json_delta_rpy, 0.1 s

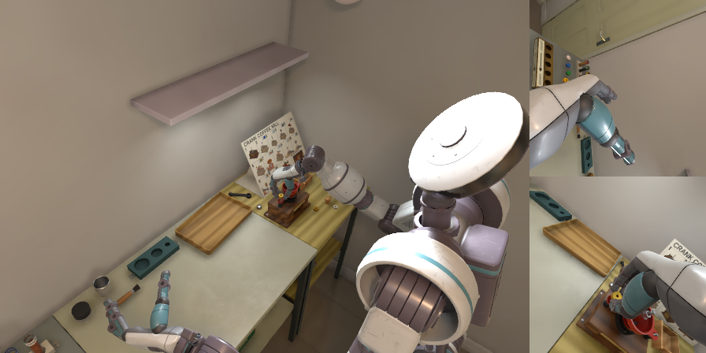R 665 -239 956, -1 0 -100, 98 19 -1, 15, tips 22 38 153, 34 74 155, 9 74 154. L 540 543 1252, 88 -47 11, -47 -80 36, 119, tips 21 14 152, 30 -130 154, 6 -130 154. Base. Camera 38 754 2001, 46 -63 -63, -79 -62 4

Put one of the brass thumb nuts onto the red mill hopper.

{"right": {"position": {"x": 0.2, "y": 0.0, "z": -0.6}, "rotation": {"roll": 0.2, "pitch": -0.3, "yaw": -0.2}, "grip": 0.01}}
